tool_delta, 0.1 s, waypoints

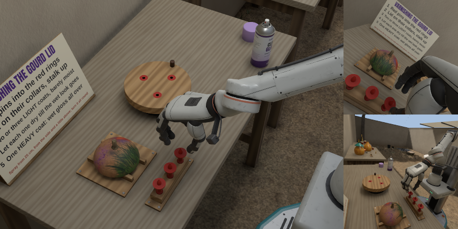R 22 1008 805, -6 100 4, -86 -8 50, 46, tips 21 33 176, 33 100 178, 9 100 178, -14 57 94, -30 56 85. Base. Camera 1920, 0 74 67, 100 0 0

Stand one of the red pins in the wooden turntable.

R500499505t500500500i500500500m500500500r500500500l501500500 B500500500
